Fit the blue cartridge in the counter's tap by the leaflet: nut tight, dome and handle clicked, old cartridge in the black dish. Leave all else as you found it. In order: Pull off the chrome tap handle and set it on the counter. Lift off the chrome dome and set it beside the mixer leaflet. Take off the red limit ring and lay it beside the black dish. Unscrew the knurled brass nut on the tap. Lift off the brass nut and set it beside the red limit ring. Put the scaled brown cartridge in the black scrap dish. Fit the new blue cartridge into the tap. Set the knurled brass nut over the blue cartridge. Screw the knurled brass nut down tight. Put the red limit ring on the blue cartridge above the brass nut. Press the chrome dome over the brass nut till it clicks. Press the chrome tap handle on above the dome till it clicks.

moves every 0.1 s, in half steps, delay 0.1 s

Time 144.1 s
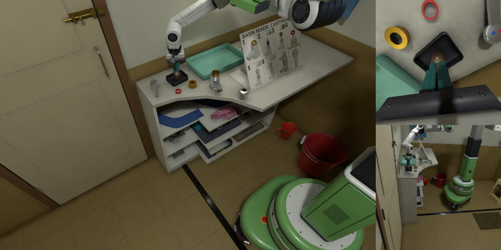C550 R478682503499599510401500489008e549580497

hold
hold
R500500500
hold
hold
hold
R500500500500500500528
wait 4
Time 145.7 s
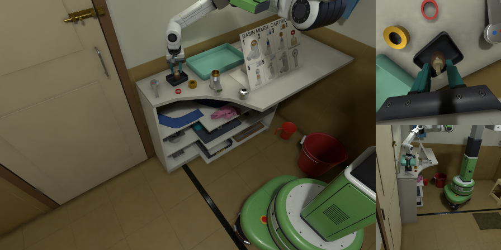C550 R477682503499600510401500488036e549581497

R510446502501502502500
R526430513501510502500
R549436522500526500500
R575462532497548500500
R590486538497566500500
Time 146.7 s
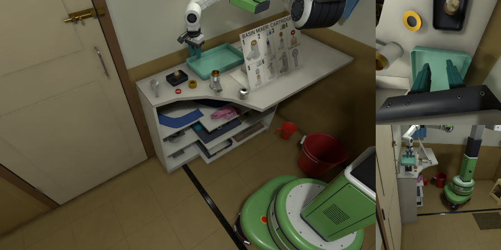C550 R507667516506600506429500570036e573566507

R571500530498586501500
R571500530498586501500
R570500533498588501500
R569500534500588503500
R567498536500588503500
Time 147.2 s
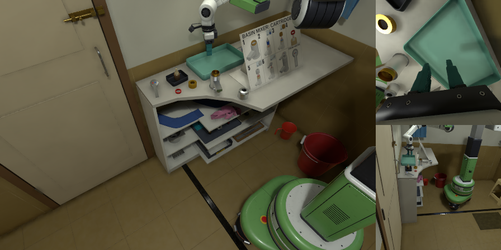C550 R526667525506600500502500600036e588564508

R566498537501586502500
R564500541501586502500e553504496
R564500544501588502500e559512493
R564500544500588500500e551508493
R562500545500586500500
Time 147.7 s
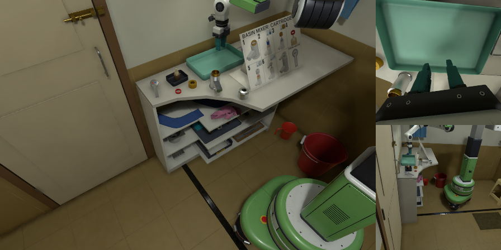C550 R543667536503600497574500567036e604564507

R561500546501586502500
R560498549503588500500
R559500550503588500500e538518493
R557500552502586499500e532524492
R560500552502586499500
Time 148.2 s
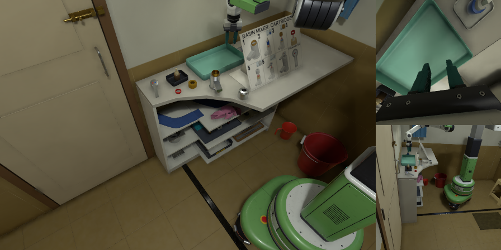C550 R559667549500600498600500492036e614566505

R557500552502586499500
R562498555502586499500
R570500561502584499500e515526493
R576500565502574499500e512534493
R574506563502554499500
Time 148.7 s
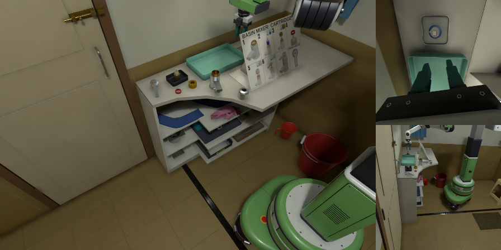C550 R576667564500600499565500424036e619571504

R560516552502534499500
R538528534502516499500
R519528518
R507518505
R501504502500500500500
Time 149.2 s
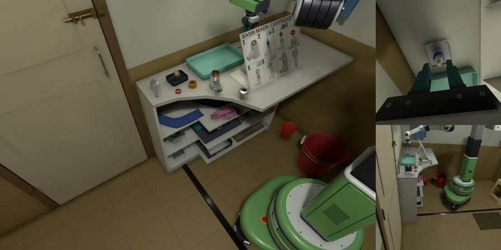C550 R588672574500600500546500411036e616581504

hold
hold
R496510495500496500500
R492520491502494499500
R494530492502492499500
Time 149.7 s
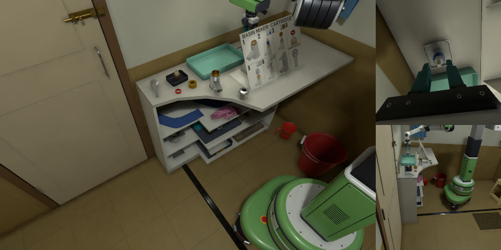C550 R587674574500600499548499412036e615582504

R497532497500492500500
R500534500
R500528500
R502516499
hold
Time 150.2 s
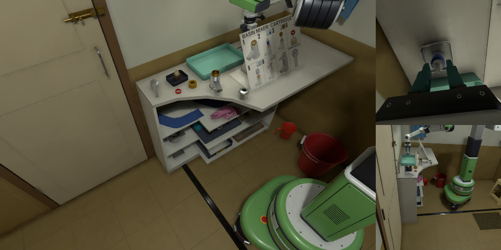C550 R587682573500600499551499414036e613588503

R500498500
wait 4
R498498501
hold
hold
hold
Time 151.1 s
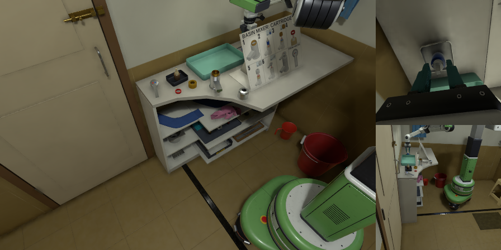C550 R587682573500600500551500414036e612588503

R500498500500500500464
hold
hold
hold
hold
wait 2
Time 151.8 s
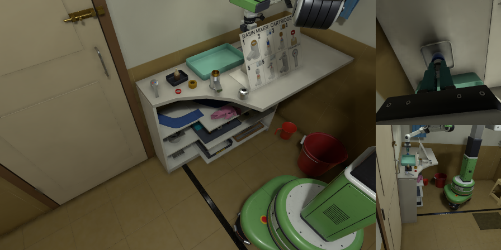C550 R587682573500600500551500414009e612588503

hold
R502496499
R502474499
R500446500500498500500
R495416497500490500500
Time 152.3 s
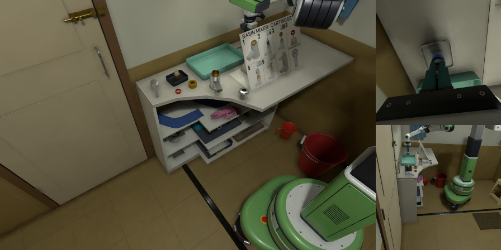C550 R587678573500600500551500414008e613586503

R488400489500478500500
R475400472500460500500
R458414454500442500500
R440440438498426501500
R428466427498416501500
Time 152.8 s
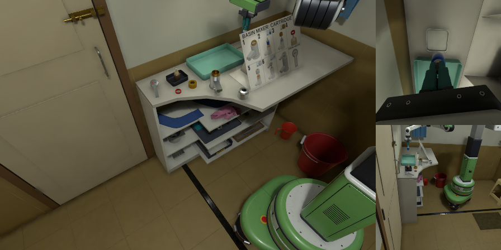C550 R580655566501600501578500437008e622566503

R422486419500412500500
R422496416500410500500
R424498415500410500500
R428500414498412501500
R433500410498412501500
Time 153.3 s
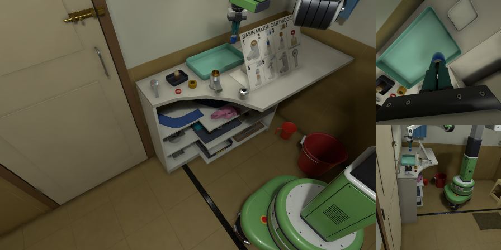C550 R560652544500600501599500515008e622558502

R436498408500412500500
R440498404500412500500
R446498402500412500500
R451500398500412500500
R453500397500414500500
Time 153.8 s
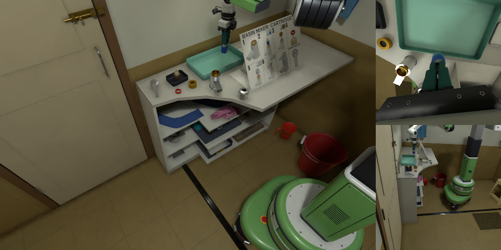C550 R544652519500600501556499583008e617556504

R457498396499418498500
R458500397499426498500
R460506403498444501500
R466514414498464501500
R479526442500480500500
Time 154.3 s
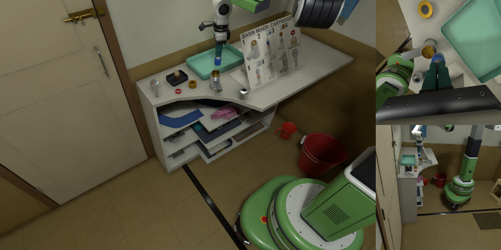C550 R533653492500600500494500600008e605555506

R490536472500492500500
R497526490
hold
R500498500500500500500
hold
hold
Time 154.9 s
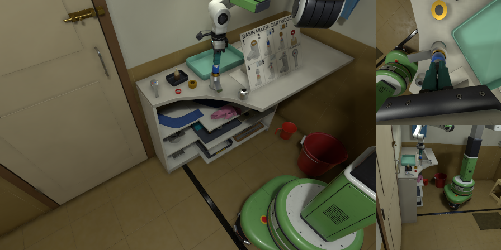C550 R531659486500600500488500599008e599559508

R500500500
R500502500
R500506500
R500510500
R500510500
R500510500
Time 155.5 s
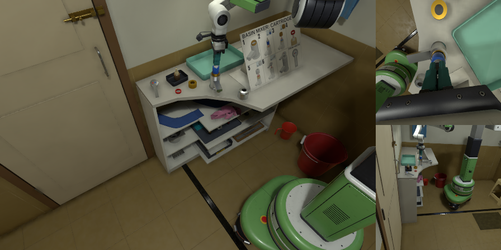C550 R531660486500600500488500599008e599560508

R500510500
R500510500
R500510500
R500510500
R502510499
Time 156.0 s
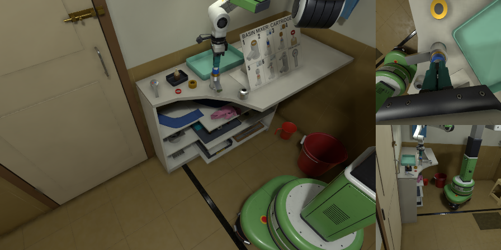C550 R531663486500600500488500599008e598562508

R502510499
R500510500
R500510500
R500500500
hold
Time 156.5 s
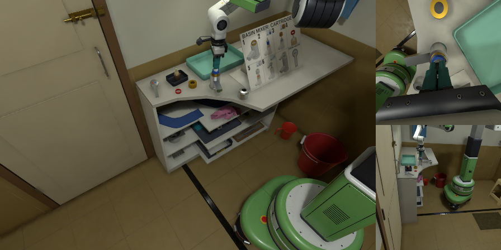C550 R531665486500600500488500599008e598564508

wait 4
R500500500500500500540
R500500500500500500540
R500500500500500500540
R500500500500500500540
R500498500500500500540
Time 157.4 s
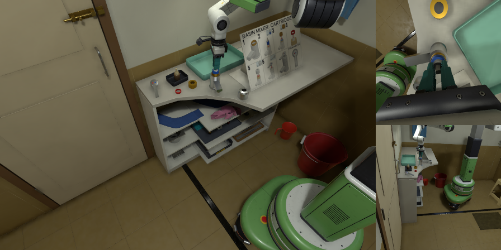C550 R531666486500600500488500599021e598564508

R500498500500500500533
hold
hold
hold
hold
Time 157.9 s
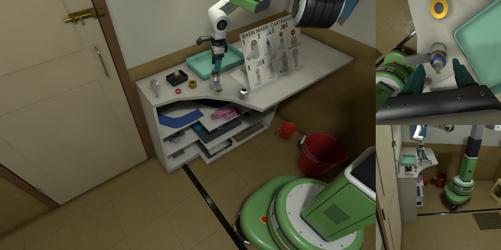C550 R531665486500600500488500599063e598564508

hold
R502482499
R499460498
R484448500500488500500
R464448503500470500500
R445466506500448500500
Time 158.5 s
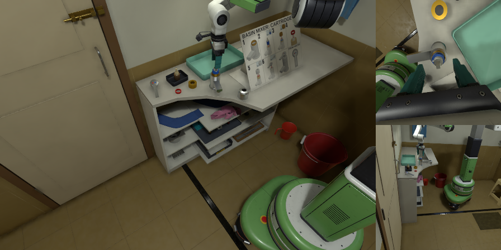C550 R530659486500600500485500599063e598559508

R435488506500428500500
R431506504500416500500
R433516506501414502500
R438528506501412502500
R444538504500412500500
